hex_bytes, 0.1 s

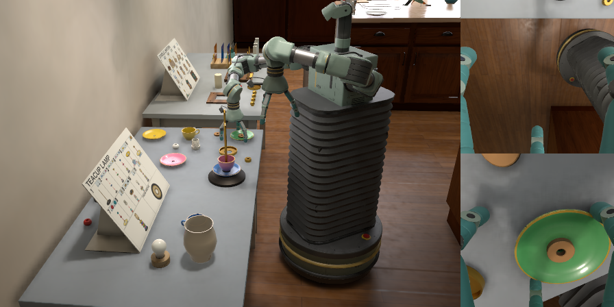R -3 946 1994, 2 100 1, 97 -2 25, 128, tips 0 -69 148, 66 35 146, -65 35 147. L 146 633 1516, 0 100 0, -40 0 92, 142, tips 0 82 147, 71 -41 147, -71 -41 147. Base. Camera 1704, -1 47 89, 100 3 0

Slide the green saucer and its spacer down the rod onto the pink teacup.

8038057B4800800800342800800800800800800800800800800800800800800800000800800800800800800800800800800800800
